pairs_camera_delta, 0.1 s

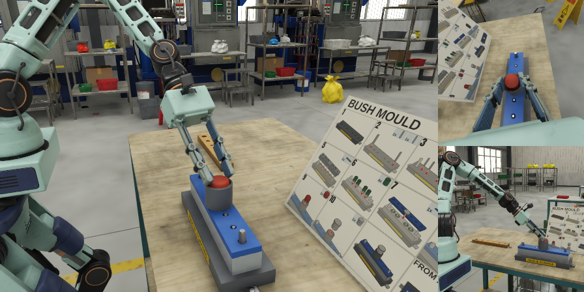R -6 48 620, 40 87 -29, -83 22 -51, 39. Base. Camera 431, -1 -93 -38

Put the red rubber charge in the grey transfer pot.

position x=+0 y=+0 z=+0 rotation rx=+0.0 ry=-0.5 rz=-0.2 grip=+17 | base forward=+0 left=+0 turn_left=+0.0
